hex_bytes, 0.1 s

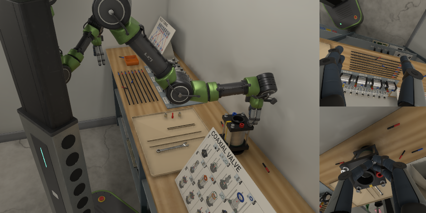R 424 732 995, 0 100 -2, -9 -2 -100, 0, tips 0 -9 145, 12 8 147, -12 6 146. L -360 644 1491, 0 100 0, -44 0 90, 126, tips 0 75 145, 12 -74 147, -12 -74 147. Base. Camera 1780, 0 55 83, 100 -1 0

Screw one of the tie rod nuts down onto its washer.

80880B825803802AACFFF800800800800800800800800800800800800800800800000800800800800800800800800800800800800
